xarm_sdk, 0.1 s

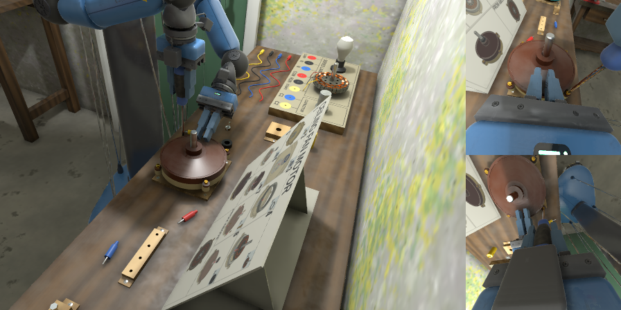R 324 47 991, -1 0 -100, -71 -70 0, 30. L 370 85 883, 62 -61 -49, -70 -71 0, 13. Base. Camera 997 -141 1395, -68 34 -65, 39 92 8
right.set_servo_cartesian([324.1, 46.5, 991.5, 179.8, 0.3, -45.5])
right.set_gripper_position(271)
left.set_servo_cartesian([370.4, 85.4, 883.1, 179.7, -60.6, -44.2])
left.set_gripper_position(114)
base.move(0.0, 0.0, 0.0)

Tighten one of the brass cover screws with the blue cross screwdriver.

right.set_servo_cartesian([325.9, 44.4, 987.2, 180.2, 0.0, -72.5])
right.set_gripper_position(0)
left.set_servo_cartesian([370.6, 85.3, 878.1, 179.3, -59.8, -43.9])
left.set_gripper_position(116)
base.move(0.0, 0.1, 0.0)
